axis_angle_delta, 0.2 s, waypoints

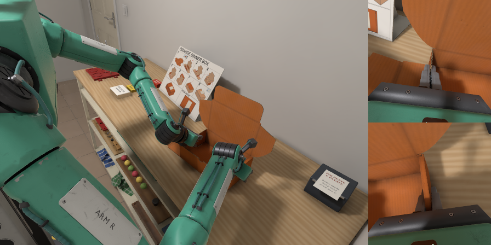R 669 -215 850, 55 16 -82, 29 -96 0, 10. L 619 15 874, 81 25 -53, 29 -96 0, 2. Base. Camera 209 -625 1474, 38 73 -57, 90 -43 5

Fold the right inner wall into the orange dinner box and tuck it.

right position: 0.2 -0.1 -2.2; rotation: 0.53 -0.44 -0.73 0.5; gripper: 1.1
left position: -0.1 -0.1 -1.0; rotation: 0.49 -0.87 -0.06 2.5; gripper: 0.3
base: 0.0 0.0 0.0
